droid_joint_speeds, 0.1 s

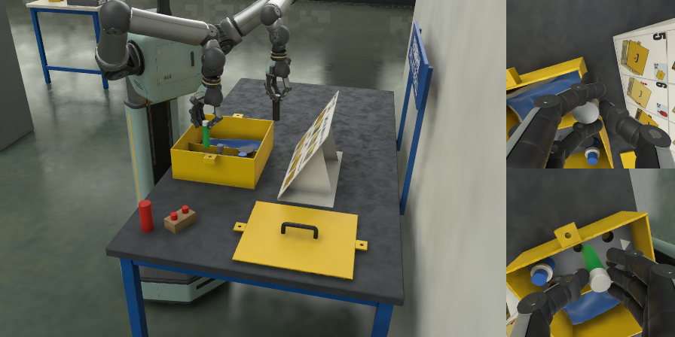R joints 132 20 -117 107 -72 42 -28, 456 -101 231, -13 -5 -99, -93 -33 14, 17, tips 0 -10 144, 23 26 146, 0 25 146, -23 26 146. L joints 144 48 -126 125 -76 31 -4, 428 254 238, 1 -1 -100, 96 27 1, 24, tips 0 17 144, 23 6 142, 0 -25 147, -23 8 142. Torso joints 667. Base. Camera 1702 -969 912, -66 57 -49, 65 76 1

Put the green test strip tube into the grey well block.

[-0.19, -0.23, 0.01, -0.19, 0.05, -0.03, 0.09, 0.98, 0.000, 0.000, 0.000, 0.000, 0.000, 0.000, 0.000, 0.000, 0.000, 0.000, 0.000, 0.000, -0.01, -0.01, 0.00, -0.01, 0.00, 0.00, 0.01, 0.93, 0.000, 0.000, 0.000, 0.000, 0.000, 0.000, 0.000, 0.000, 0.000, 0.000, 0.000, 0.000, 0.000, 0.000, 0.000, 0.00]
